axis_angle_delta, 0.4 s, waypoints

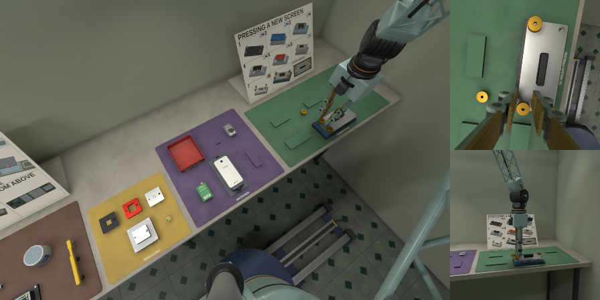R 672 401 63, -1 0 -100, -9 -100 0, 27. Base. Camera 20 260 742, 28 36 -89, 79 -61 0

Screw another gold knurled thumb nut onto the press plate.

position: -3.9 0.4 0.1; rotation: -0.03 -0.99 -0.16 0.5; gripper: 2.7
base: 0.0 0.0 0.0
